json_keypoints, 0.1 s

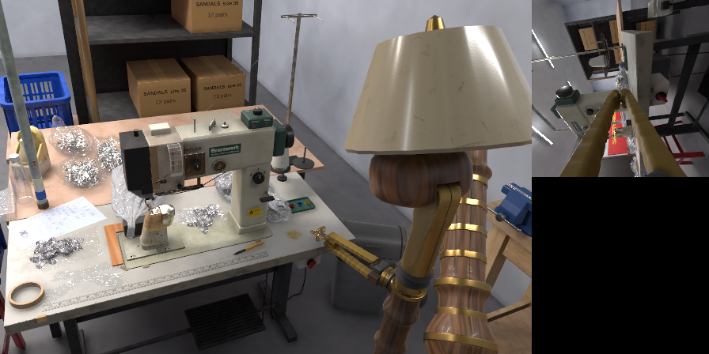R 699 390 48, 43 91 0, -1 0 -100, 2. Camera -536 227 1061, 80 27 -53, 36 -93 7
{"arm": {"points": [648.3, 281.1, 48.2, 699.4, 389.7, 58.7, 699.2, 389.7, 37.1]}}

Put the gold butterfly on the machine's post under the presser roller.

{"arm": {"points": [627.0, 307.9, 70.8, 660.5, 423.2, 80.6, 660.3, 423.2, 60.6]}}
